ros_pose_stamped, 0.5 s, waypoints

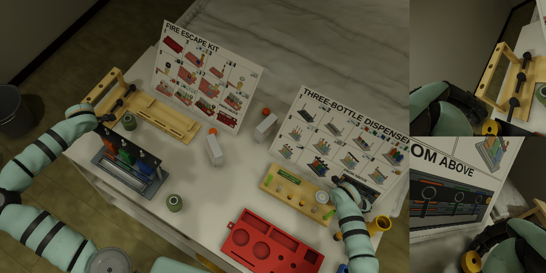R 701 -279 16, 0 0 -100, 51 -86 0, 32, tips 12 16 105, 20 61 106, 5 59 106. L 430 613 203, 0 1 -100, -51 -86 -1, 23, tips 13 -20 104, 20 -55 106, 5 -56 106. Base. Camera 159 -6 1192, 38 24 -89, 54 -84 0
right_pose: {position: {x: 0.7008, y: -0.2785, z: 0.0155}, orientation: {x: 0.965, y: 0.262, z: -0.002, w: 0.001}}
right_gripper: {position: 0.0315}
right_thumb: {thumb_x: 0.0124, thumb_y: 0.0163, thumb_z: 0.1046}
right_index: {index_x: 0.0204, index_y: 0.0614, index_z: 0.1057}
right_middle: {middle_x: 0.0054, middle_y: 0.0595, middle_z: 0.1059}
left_pose: {position: {x: 0.4298, y: 0.6133, z: 0.2033}, orientation: {x: -0.965, y: 0.263, z: 0.000, w: 0.008}}
left_gripper: {position: 0.0232}
left_thumb: {thumb_x: 0.0131, thumb_y: -0.0195, thumb_z: 0.1043}
left_index: {index_x: 0.0201, index_y: -0.0547, index_z: 0.1056}
left_middle: {middle_x: 0.0050, middle_y: -0.0559, middle_z: 0.1056}
base: {forward: 0.0000, left: 0.0000, turn_left: 0.000}

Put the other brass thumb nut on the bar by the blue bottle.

right_pose: {position: {x: 0.7008, y: -0.2784, z: 0.0150}, orientation: {x: 0.965, y: 0.263, z: -0.001, w: -0.001}}
right_gripper: {position: 0.0067}
right_thumb: {thumb_x: 0.0125, thumb_y: 0.0204, thumb_z: 0.1047}
right_index: {index_x: 0.0204, index_y: 0.0490, index_z: 0.1058}
right_middle: {middle_x: 0.0055, middle_y: 0.0529, middle_z: 0.1051}
left_pose: {position: {x: 0.4398, y: 0.5433, z: 0.2420}, orientation: {x: -0.873, y: 0.486, z: -0.015, w: 0.028}}
left_gripper: {position: 0.0370}
left_thumb: {thumb_x: 0.0131, thumb_y: -0.0145, thumb_z: 0.1043}
left_index: {index_x: 0.0201, index_y: -0.0637, index_z: 0.1056}
left_middle: {middle_x: 0.0050, middle_y: -0.0640, middle_z: 0.1056}
base: {forward: 0.0000, left: -0.0007, turn_left: 0.000}
